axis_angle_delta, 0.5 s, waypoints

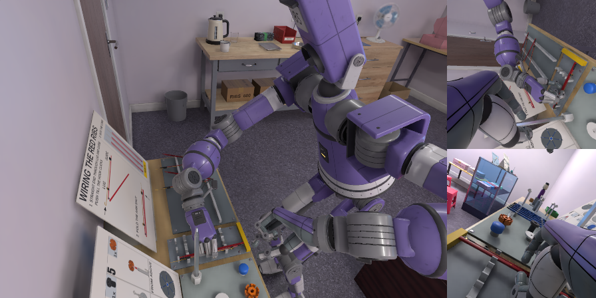R 481 178 11, -13 32 -94, -2 94 33, 6, tips 17 32 106, 18 63 108, 7 43 74, -10 40 66. L 416 309 212, 72 1 -69, -1 100 0, 5, tips 15 -33 124, 15 -61 126, 6 -44 74, -10 -40 66. Base. Camera 611 585 710, -26 -76 -60, -96 28 7

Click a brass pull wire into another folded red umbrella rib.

right position: 0.7 -2.8 3.0; gripper: 0.6; thumb: 0.0 0.0 0.0; index: 0.0 0.0 0.0; middle: 0.0 0.0 0.0; ring: 0.0 0.0 0.0
left position: 0.0 -0.1 -0.1; rotation: 0.63 0.77 -0.03 0.3; gripper: 0.5; index: 0.0 0.1 0.0; middle: 0.0 0.0 -0.1; ring: 0.0 0.0 -0.1
base: 0.0 0.0 0.0
